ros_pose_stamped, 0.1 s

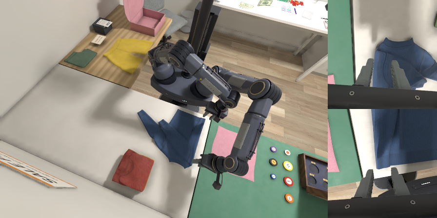R 288 228 78, 1 -18 -98, 3 -98 18, 32. L 570 247 72, 1 -47 -88, 3 -88 47, 32. Base. Camera 770 96 864, -47 -14 -87, -39 92 6
right_pose: {position: {x: 0.2882, y: 0.2282, z: 0.0782}, orientation: {x: 0.996, y: 0.014, z: 0.002, w: 0.092}}
right_gripper: {position: 0.0317}
left_pose: {position: {x: 0.5696, y: 0.2473, z: 0.0720}, orientation: {x: 0.970, y: 0.014, z: 0.004, w: 0.242}}
left_gripper: {position: 0.0322}
base: {forward: 0.0000, left: 0.0000, turn_left: 0.000}

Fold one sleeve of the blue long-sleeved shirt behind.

right_pose: {position: {x: 0.2969, y: 0.2075, z: 0.0996}, orientation: {x: 0.997, y: 0.001, z: 0.001, w: 0.071}}
left_pose: {position: {x: 0.5708, y: 0.2438, z: 0.0801}, orientation: {x: 0.973, y: 0.006, z: 0.000, w: 0.229}}
base: {forward: 0.0001, left: 0.0000, turn_left: 0.000}
